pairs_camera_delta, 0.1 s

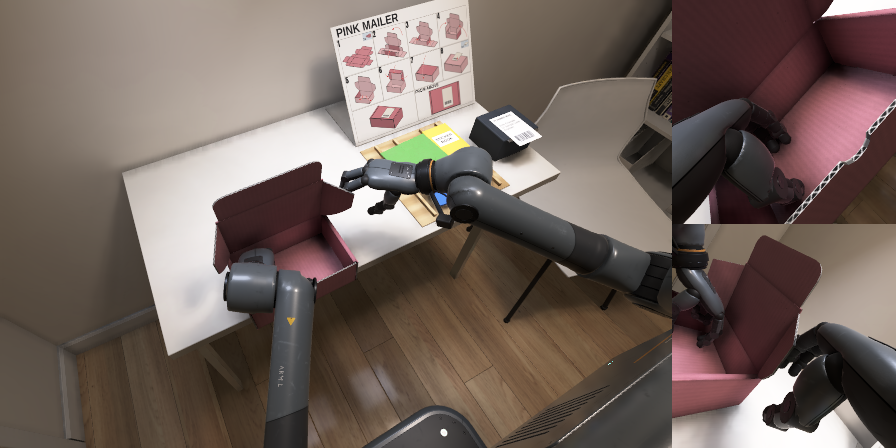R 48 -45 760, -45 41 79, -85 -47 -24, 49, tips 17 14 124, 26 79 125, 6 79 125, -13 40 67. L -138 125 777, -1 59 81, 25 78 -57, 46, tips 17 -16 124, 26 -79 124, 6 -78 124, -13 -40 66. Base. Camera 1501, 0 -59 -81

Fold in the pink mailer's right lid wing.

R: position x=-22 y=+20 z=-11 rotation rx=-0.3 ry=+4.5 rz=+5.0 grip=+1 thumb thumb_x=+0 thumb_y=+0 thumb_z=+0 index index_x=+0 index_y=+0 index_z=+0 middle middle_x=+0 middle_y=+1 middle_z=-1 ring ring_x=+0 ring_y=+0 ring_z=+0 | L: position x=+0 y=+9 z=+12 rotation rx=-0.9 ry=+0.1 rz=-0.2 grip=+3 thumb thumb_x=+1 thumb_y=-1 thumb_z=+0 index index_x=+1 index_y=-9 index_z=+1 middle middle_x=+0 middle_y=+0 middle_z=+1 ring ring_x=+0 ring_y=+0 ring_z=+0 | base forward=+0 left=+0 turn_left=+0.0
